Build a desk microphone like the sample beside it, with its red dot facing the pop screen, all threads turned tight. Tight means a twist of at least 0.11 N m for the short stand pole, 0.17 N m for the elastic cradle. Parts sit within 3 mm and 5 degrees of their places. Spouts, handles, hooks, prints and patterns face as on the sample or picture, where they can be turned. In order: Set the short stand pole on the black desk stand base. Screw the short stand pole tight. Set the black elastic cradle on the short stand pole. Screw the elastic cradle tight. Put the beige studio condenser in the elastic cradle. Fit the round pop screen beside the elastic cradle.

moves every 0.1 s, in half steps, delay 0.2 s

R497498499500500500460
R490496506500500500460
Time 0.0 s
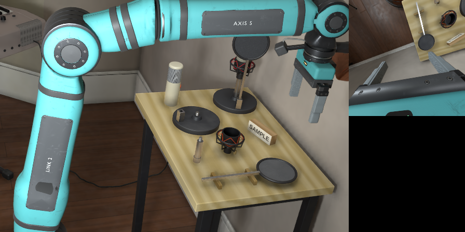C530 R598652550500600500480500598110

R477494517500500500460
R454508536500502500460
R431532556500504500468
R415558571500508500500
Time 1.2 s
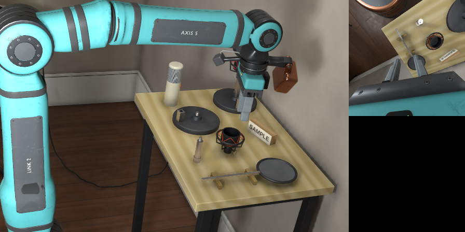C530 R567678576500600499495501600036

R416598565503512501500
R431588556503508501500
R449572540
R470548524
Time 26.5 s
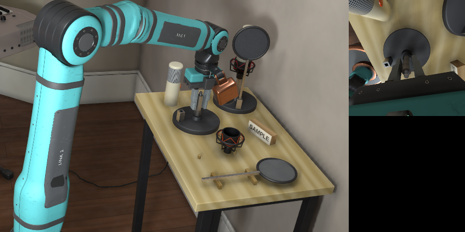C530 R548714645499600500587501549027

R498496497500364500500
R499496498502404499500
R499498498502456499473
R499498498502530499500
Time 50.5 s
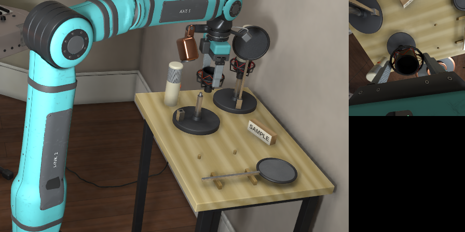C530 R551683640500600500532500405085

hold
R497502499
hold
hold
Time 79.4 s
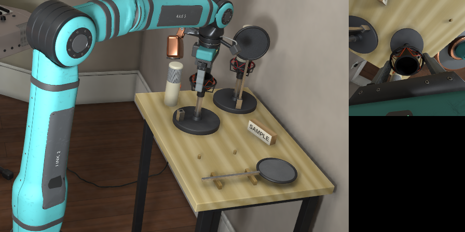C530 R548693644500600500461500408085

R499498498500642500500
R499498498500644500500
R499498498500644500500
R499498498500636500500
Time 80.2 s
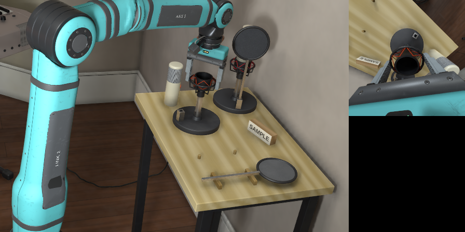C530 R548693644500600500410500543085

hold
hold
R499496498500452500511
R499496498500406500500
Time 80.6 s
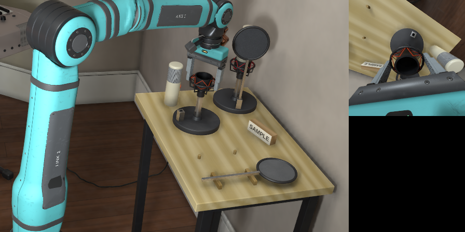C530 R548693644500600500413500550085

R499498498500368500500
R499498498500358500500
R498498497500356500500
R499496498500356500500
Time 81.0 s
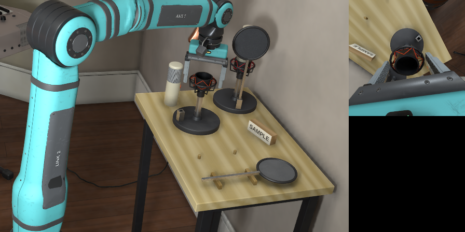C530 R548693645500600500400500501096

R498496497501356502500
R499496498501356502500
R499498498500356500500
R499498498500356500500
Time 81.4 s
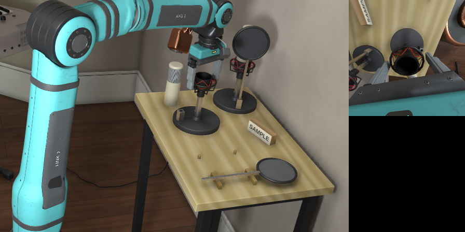C530 R548693644500600500433500426096

R499498498499356498500
R498496497500364500500
R499496498500404500500
R498496497500456500460
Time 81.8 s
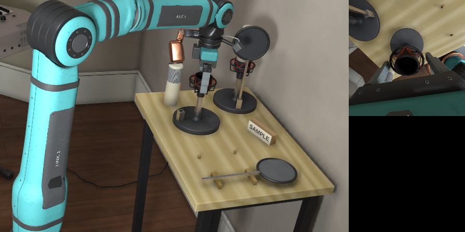C530 R548693645500600500510500401096

R499498498500528500460
R499498498500584500460
R499498498500620500490
R499498498500632500490
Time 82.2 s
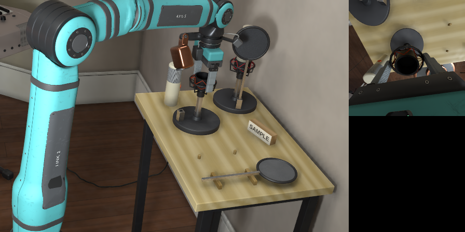C530 R548693645500600500530500405085

R498498497500634500490
R498498497500636500500
R498498497500636500500
R499498498500634500500
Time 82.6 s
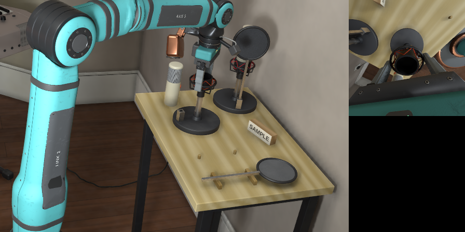C530 R548693645500600500465500406085

R499498498500624500500
R499498498500610500500
R499498498500592500500
R499498498500578500500
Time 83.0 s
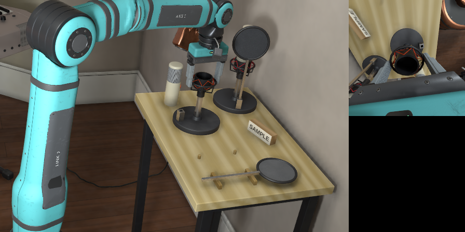C530 R548693644500600500406500465085

R499498498500560500500
R499498498500546500500
R499498498500528500500
hold
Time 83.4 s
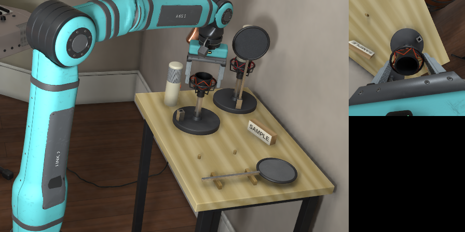C530 R548693644500600500400500508085

hold
hold
R498498497500504500513
hold
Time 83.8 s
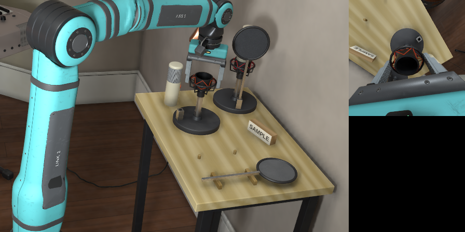C530 R548693645500600500401500515085

hold
hold
R499494498
R499476498
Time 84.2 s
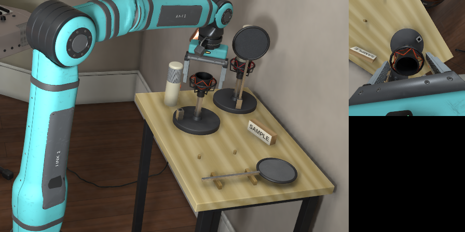C530 R548693644500600500401500517098

R499456503500492500500
R495446529500466500500
R490450559500434500500
R481468578500408500500
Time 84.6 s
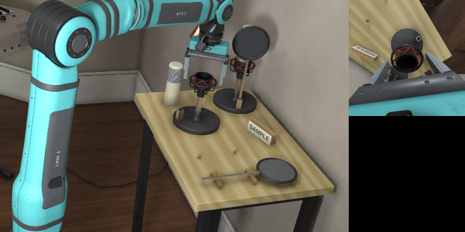C530 R548689645500600500401500515098

R473484581500392500500
R461494572501388502500
R451502565501386502465
R437506557501388502500
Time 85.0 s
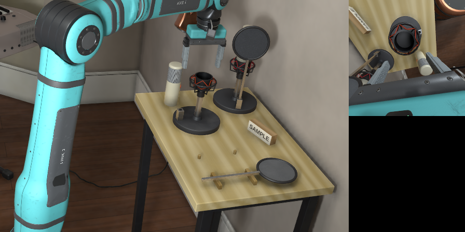C530 R545684657500600500407500463098

R428510551500394500500
R425516538500420500500
R435518525500448500500
R457512511501474502500
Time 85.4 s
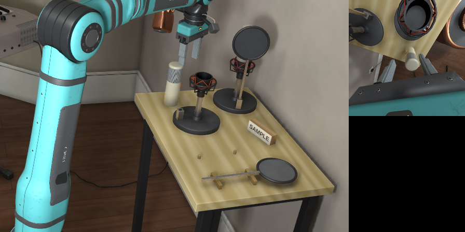C530 R535685667500600500447500415063

R479506504
R493500500
hold
hold
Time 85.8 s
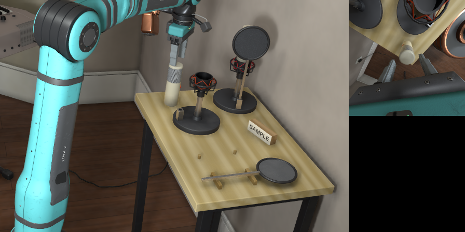C530 R528688670500600500463500407063

hold
R499512498
R498532497
R498558497
R498572497
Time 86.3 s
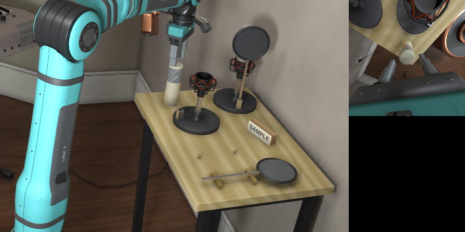C530 R528689670500600500463500407063

R499568498
R499554498
R499530498
hold
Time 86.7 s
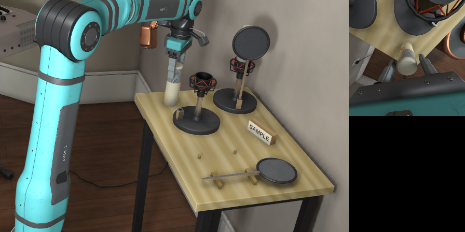C530 R528699670499600500462500407063

hold
R498496497500500500460
R498496497500500500460
R499496498500500500460
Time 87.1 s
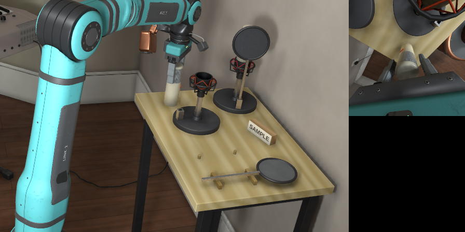C530 R528703670499600500462500407063

R499496498500500500490
R499496498500500500490
R499496498500500500490
hold
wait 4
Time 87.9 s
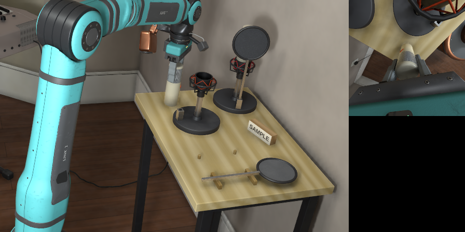C530 R528703670499600500462499407045

R498476497
R498450497502506499500
R497410495502530499500
R497384492502558499500
R499380487500586500500
R500390481500602500500
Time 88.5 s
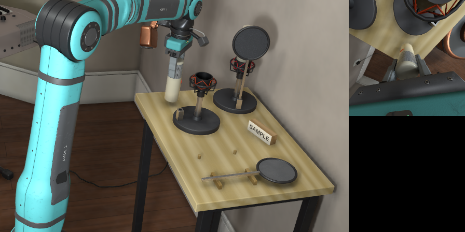C530 R528697670500600500458500409045

R499408477500610500500
R501418476500614500500
R502426473500614500500
R503432472500614500500
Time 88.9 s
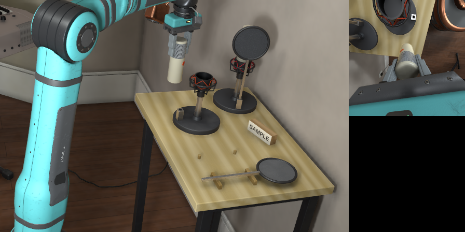C530 R528679667500600500417500444045

R504436469499614498500
R506436468499614498500
R508438464499616498500
R511440462500616500500
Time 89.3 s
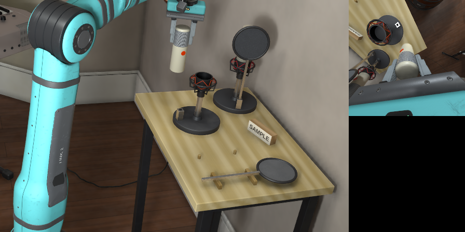C530 R529668663499600500400499507045

R516442459500616500500
R522444457500614500500
R532446453499614498500
R544450450499612498500
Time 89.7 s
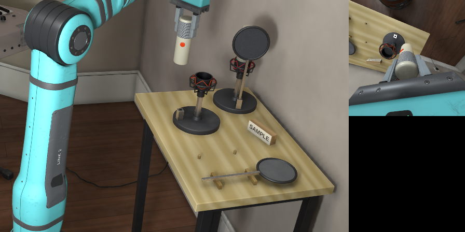C530 R531659658500600500421500561045

R564460447499610498500
R579478449500602500500
R572506461500574500500
R550528475500544500500
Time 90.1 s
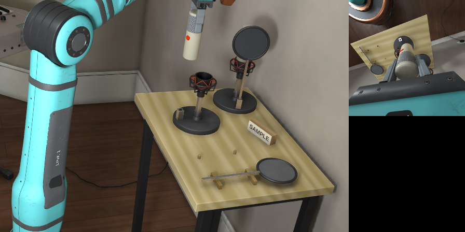C530 R538650650500600500484500599045

R524528489499518498500
hold
R501502497
hold
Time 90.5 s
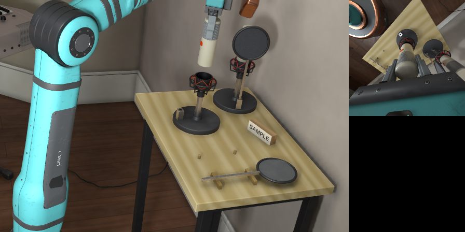C530 R548653645499600500518500598045

hold
hold
R498506497
R499516498
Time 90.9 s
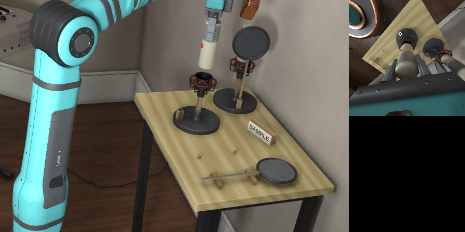C530 R548654645500600500518500598045

R501528497
R501532497
R499532498
R498528497
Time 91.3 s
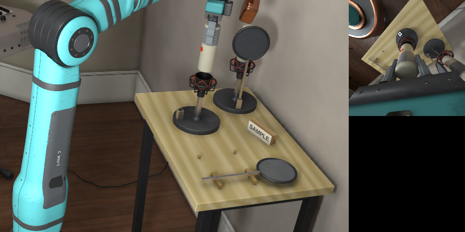C530 R549657645500600500518500598045

R498526497
R498526497
R498526497
R499526498
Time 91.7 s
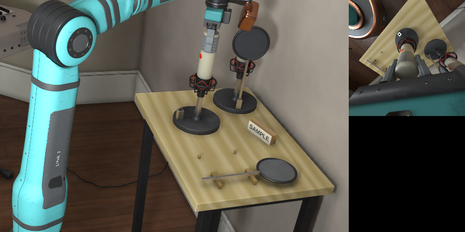C530 R549662645500600500518500598045

R499534498
R499538498
R499540498
R499536498
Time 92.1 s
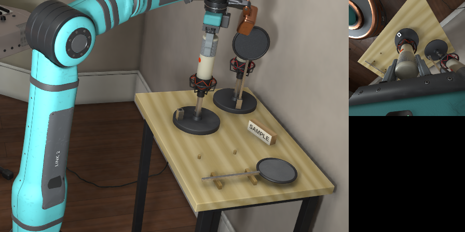C530 R548666645500600500518500598045

R499528498
hold
hold
hold
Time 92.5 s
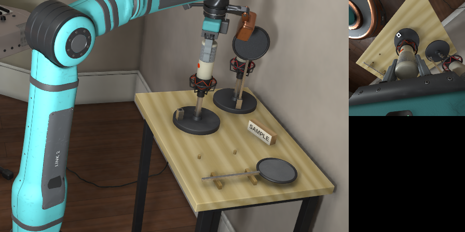C530 R548670645500600500518500598045

R499496498500500500500
hold
hold
hold
hold
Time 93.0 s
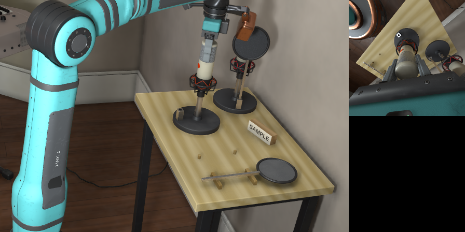C530 R548670645500600500518500598045

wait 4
R498496497500500500517
hold
hold
hold
R499490498
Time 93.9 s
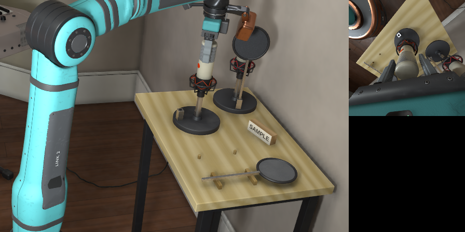C530 R548670645500600500518500598062

R499478498
R501448497
R501410497
R509390485500498500500
R526398459500494500500
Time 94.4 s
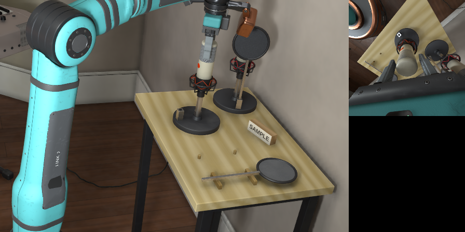C530 R548667645500600500518500598062

R545442429500488500500
R560494400500482500500
R562540385500478500464
R559570377500476500500
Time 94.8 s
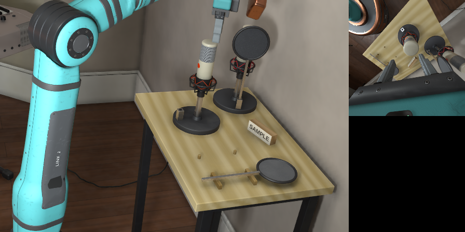C530 R552651640500600500515500599062

R552584377500474500500
R544592379499472498500
R538598381500470500500
R531602385499468503500
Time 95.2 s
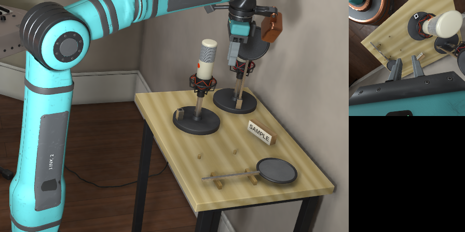C530 R564663618499600500500500600026

R525606387498470511500
R517610389495470522500
R510612389492474531500
R504614391488476541500
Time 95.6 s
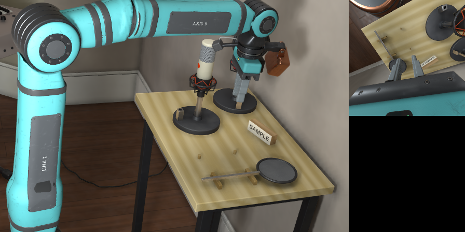C530 R569680599496600500482500598026

R498616397486480542500
R495616403489484538500
R493604419489490528500
R495584439494494516500
